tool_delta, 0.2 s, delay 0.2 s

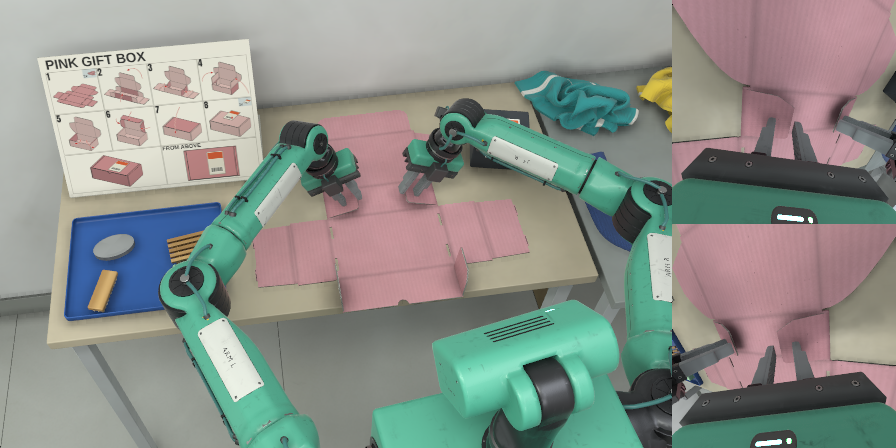R 140 1248 983, -41 91 -6, 90 42 13, 25. L 12 1251 965, 42 91 6, 90 -42 13, 25. Base. Camera 1286, -1 81 58, 100 1 0

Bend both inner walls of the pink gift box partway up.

R498528451500500500511 L497472451500500500519 B500500500
